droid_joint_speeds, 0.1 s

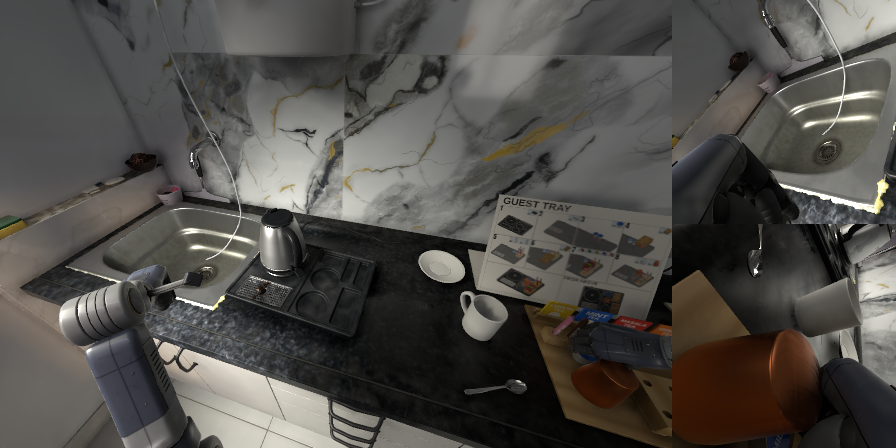R joints 90 66 -74 51 105 -83 -125, 401 -587 884, 38 -14 -91, 33 94 0, 19, tips 15 22 125, 15 68 126, 6 44 74, -10 40 67, -22 39 60. L joints 17 19 13 124 -5 -91 -2, 442 394 1007, 21 13 -97, -83 -50 -25, 0, tips 21 -44 80, 17 -48 125, 6 -44 74, -10 -40 66, -22 -39 60. Torso joints 597. Base. Camera 119 1 1473, 80 2 -61, 3 -100 0

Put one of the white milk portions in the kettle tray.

[0.00, 0.00, 0.00, 0.00, 0.00, 0.00, 0.00, 0.96, 0.000, 0.045, -0.013, 0.005, -0.034, -0.009, 0.000, 0.000, 0.000, 0.000, -0.001, -0.023, 0.004, 0.005, -0.010, 0.00, 0.00, 0.00, 0.00, 0.00, 0.00, 0.00, 1.00, 0.000, 0.000, 0.000, 0.000, 0.000, 0.000, 0.000, 0.000, 0.000, 0.000, 0.000, 0.000, 0.000, 0.000, 0.000, 0.000, 0.000, 0.000, 0.00]
